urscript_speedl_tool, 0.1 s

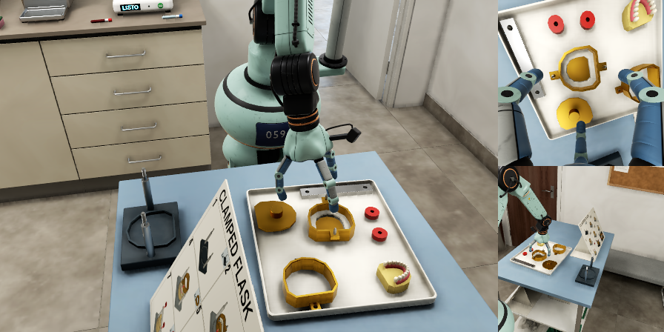R 133 595 720, 21 97 -15, -61 1 -79, 124, tips 0 -70 147, 60 35 147, -60 35 147. Base. Camera 693, -1 59 81, 100 1 0

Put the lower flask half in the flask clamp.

speedl(in_tool([0.065, -0.021, 0.015, -0.03, -0.50, 0.44]), a=5)
rq_move(32)
set_thumb([0.000, 0.000, 0.000])
set_index([0.000, 0.000, 0.000])
set_middle([0.000, 0.000, 0.000])
set_base([0.000, 0.000, 0.00])
